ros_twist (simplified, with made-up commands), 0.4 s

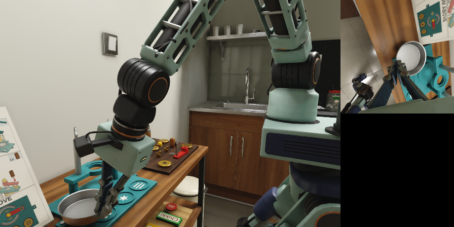R 379 437 71, 36 0 -93, 93 0 36, 3. Base. Camera 78 727 339, 45 -88 -17, -89 -46 1

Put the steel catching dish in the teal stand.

twist: {linear: {x: 0.033, y: -0.221, z: -0.022}, angular: {x: 0.00, y: 0.00, z: 0.00}}
gripper: {position: 0.000}
cmd_vel: {linear: {x: 0.000, y: 0.000}, angular: {z: 0.000}}
